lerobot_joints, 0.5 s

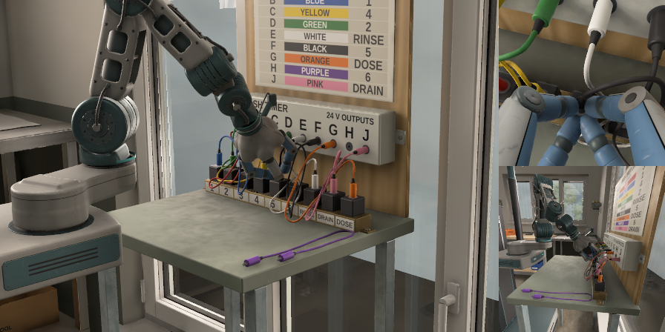R joints -16 64 7 140 -37 10 85, 581 -62 88, 63 18 -76, -32 -83 -46, 6, tips 0 -17 156, 17 0 156, 0 8 153, -10 0 154. Torso joints 576. Base. Camera -644 -1367 523, 64 73 -23, 75 -66 -2
{"j1.pos": -16.0, "j2.pos": 64.3, "j3.pos": 7.0, "j4.pos": 139.6, "j5.pos": -36.6, "j6.pos": 10.4, "j7.pos": 85.1, "grip.pos": 4, "thumb_x.pos": 0.0, "thumb_y.pos": -17.4, "thumb_z.pos": 155.7, "index_x.pos": 17.1, "index_y.pos": 0.0, "index_z.pos": 155.8, "middle_x.pos": 0.0, "middle_y.pos": 7.9, "middle_z.pos": 153.3, "ring_x.pos": -10.1, "ring_y.pos": 0.0, "ring_z.pos": 154.0, "t1.pos": 576.2, "forward.pos": 0.0, "left.pos": 0.0, "turn_left.pos": 0.0}

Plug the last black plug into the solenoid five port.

{"j1.pos": -16.2, "j2.pos": 63.6, "j3.pos": 8.1, "j4.pos": 139.1, "j5.pos": -35.6, "j6.pos": 10.3, "j7.pos": 85.4, "grip.pos": 9, "thumb_x.pos": 0.0, "thumb_y.pos": -20.0, "thumb_z.pos": 155.8, "index_x.pos": 18.2, "index_y.pos": 0.0, "index_z.pos": 155.3, "middle_x.pos": 0.0, "middle_y.pos": 18.0, "middle_z.pos": 155.9, "ring_x.pos": -18.2, "ring_y.pos": 0.0, "ring_z.pos": 155.5, "t1.pos": 576.3, "forward.pos": 0.2, "left.pos": 0.0, "turn_left.pos": 0.0}
